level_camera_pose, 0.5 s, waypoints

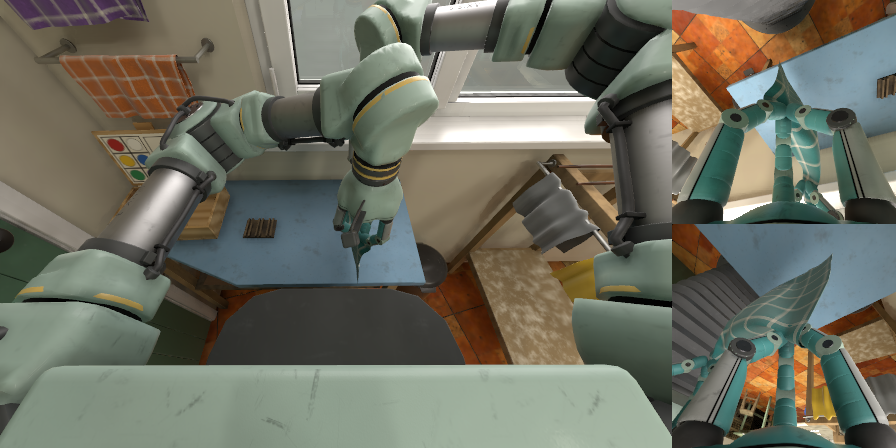R 68 343 382, -3 98 -21, 93 10 36, 0, tips 0 -3 147, 9 3 149, -5 6 149. L 50 349 225, 0 100 0, -99 0 -15, 1, tips 0 10 144, 7 -1 144, -6 -4 144. Base. Head 0 54. Camera 619, 0 82 58, 100 0 0
R517586346497598479593510536000t500500500i500500500m500500500 L512587306500600500401500485001t500500500i500500500m500500500 B500500500 E500500

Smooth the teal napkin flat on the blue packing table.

R516586346500598479588510546021t500518490i474487482m524483482 L516587305500600500404500473000t500490494i484505490m515510490
